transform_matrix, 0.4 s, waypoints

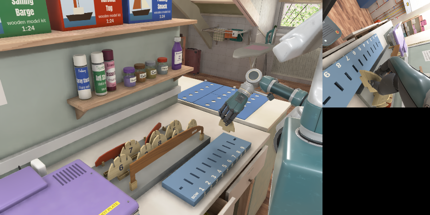R 308 -504 164, 39 -7 -92, 12 99 -3, 0, tips 17 40 124, 20 56 127, 4 53 125, -13 49 122, -29 58 109. Base. Camera 146 503 686, 41 -81 -42, -89 -45 0
matrix: -0.915 0.116 0.386 0.308 0.094 0.993 -0.074 -0.504 -0.392 -0.032 -0.919 0.164; gripper: 0.000; thumb: 0.017 0.040 0.124; index: 0.020 0.056 0.127; middle: 0.004 0.053 0.125; ring: -0.013 0.049 0.122; little: -0.029 0.058 0.109
base: 0.000 0.000 0.000

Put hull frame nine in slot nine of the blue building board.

matrix: -0.918 -0.030 0.394 0.277 -0.038 0.999 -0.014 -0.537 -0.394 -0.028 -0.919 0.101; thumb: 0.017 0.060 0.115; index: 0.020 0.045 0.123; middle: 0.004 0.048 0.122; ring: -0.012 0.046 0.121; little: -0.029 0.057 0.109
base: 0.000 0.001 -0.001
